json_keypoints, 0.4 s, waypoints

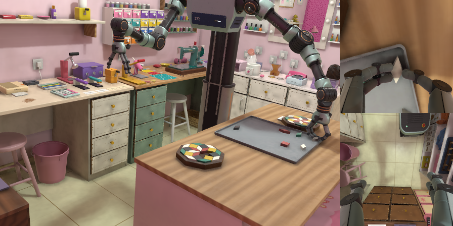R 552 -282 242, 0 0 -100, 0 100 0, 126, tips 0 -75 146, 12 74 147, -12 74 147. L 120 706 16, 0 1 -100, 37 93 0, 16, tips 0 19 130, 12 -14 131, -12 -14 131. Base. Camera 1820 985 629, -77 -54 -33, -60 80 8
{"right": {"points": [552.5, -281.7, 361.8, 552.4, -354.9, 241.9, 552.2, -208.8, 241.7], "thumb": [0.0, -74.9, 145.6], "index": [11.5, 73.7, 146.7], "middle": [-11.5, 73.7, 146.7]}, "left": {"points": [119.8, 705.4, 135.9, 126.3, 722.7, 16.0, 112.9, 689.4, 15.8], "thumb": [0.0, 19.0, 130.0], "index": [11.5, -13.9, 131.1], "middle": [-11.5, -14.2, 130.7]}, "base": [0.0, 0.0, 0.000]}

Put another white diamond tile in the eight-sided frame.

{"right": {"points": [552.5, -281.8, 361.9, 552.3, -354.9, 242.0, 552.1, -208.8, 241.8], "index": [11.5, 73.6, 146.7], "middle": [-11.5, 73.6, 146.8]}, "left": {"points": [123.2, 704.4, 160.7, 126.9, 714.8, 40.7, 118.9, 695.2, 40.7], "thumb": [0.0, 10.1, 124.9], "index": [11.5, -5.9, 127.2], "middle": [-11.5, -7.2, 126.8]}, "base": [-0.1, 0.1, 0.000]}
